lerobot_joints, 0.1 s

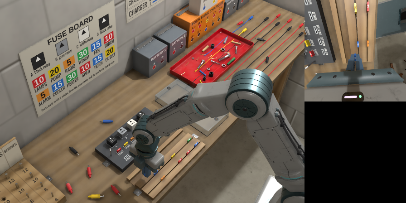R joints -13 29 -1 111 1 40 -70, 520 104 56, 1 0 -100, -99 14 -1, 4. Torso joints 495. Base. Camera 124 705 1150, 37 -59 -72, -84 -54 1
{"j1.pos": -13.4, "j2.pos": 28.6, "j3.pos": -0.9, "j4.pos": 111.0, "j5.pos": 0.7, "j6.pos": 40.1, "j7.pos": -69.7, "grip.pos": 4, "t1.pos": 495.4, "forward.pos": 0.0, "left.pos": 0.0, "turn_left.pos": 0.0}

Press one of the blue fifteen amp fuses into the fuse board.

{"j1.pos": -8.2, "j2.pos": 29.8, "j3.pos": -0.9, "j4.pos": 106.6, "j5.pos": 0.7, "j6.pos": 43.4, "j7.pos": -74.9, "grip.pos": 0, "t1.pos": 495.4, "forward.pos": 0.0, "left.pos": 0.0, "turn_left.pos": 0.0}
